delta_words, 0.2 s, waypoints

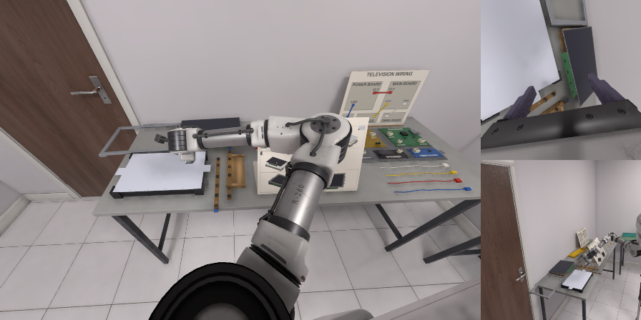R -198 474 539, -14 70 70, -3 -71 70, 100. Base. Camera 628, 0 72 70, 100 0 0

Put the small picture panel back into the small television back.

R right 38 down 1 away 37 tipaway 16 cw 1 B500500500
